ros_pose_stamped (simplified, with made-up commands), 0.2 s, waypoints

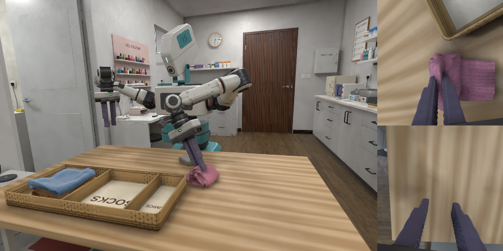R 400 -250 943, 0 0 -100, 100 5 0, 39. L 536 312 837, 9 47 -88, -17 -86 -47, 8. Base. Camera 1221 607 1137, -88 -43 -19, -44 90 -3
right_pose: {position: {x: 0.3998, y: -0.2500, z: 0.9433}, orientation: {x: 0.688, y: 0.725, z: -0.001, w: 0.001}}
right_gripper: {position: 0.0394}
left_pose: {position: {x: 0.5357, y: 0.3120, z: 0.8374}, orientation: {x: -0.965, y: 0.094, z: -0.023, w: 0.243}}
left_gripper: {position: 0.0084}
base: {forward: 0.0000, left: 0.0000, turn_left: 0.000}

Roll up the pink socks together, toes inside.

right_pose: {position: {x: 0.3998, y: -0.2498, z: 0.9432}, orientation: {x: 0.688, y: 0.726, z: -0.001, w: 0.001}}
left_pose: {position: {x: 0.5314, y: 0.2892, z: 0.8204}, orientation: {x: -0.942, y: 0.092, z: -0.031, w: 0.320}}
left_gripper: {position: 0.0041}
base: {forward: 0.0000, left: 0.0001, turn_left: 0.000}
